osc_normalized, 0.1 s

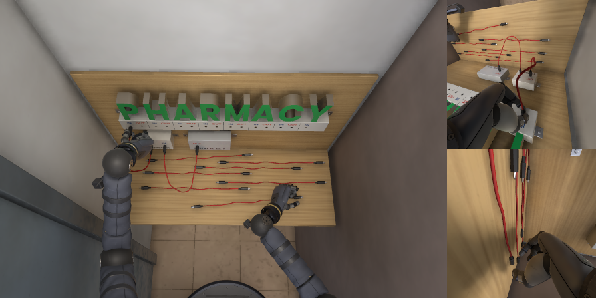R 531 -238 29, 12 -81 -57, 99 11 6, 17, tips 15 24 125, 16 69 125, 6 44 74, -10 40 66, -21 39 59. L 648 315 298, 85 40 -35, 3 61 79, 0, tips 16 -37 124, 16 -57 126, 7 -45 63, -10 -43 56, -22 -41 51. Base. Camera 190 21 1287, 39 0 -92, 2 -100 0

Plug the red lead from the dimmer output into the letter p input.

[0.000, 0.000, 0.000, 0.000, 0.000, 0.000, 0.64, 0.000, 0.000, 0.000, 0.000, 0.000, 0.000, 0.000, 0.000, 0.000, 0.000, 0.000, 0.000, 0.000, 0.000, 0.000, 0.000, 0.000, 0.000, 0.000, 0.000, 0.000, 0.99, 0.000, 0.000, 0.000, 0.000, 0.000, 0.000, 0.000, 0.000, 0.000, 0.000, 0.000, 0.000, 0.000, 0.000, 0.000, 0.000, 0.000, 0.000]
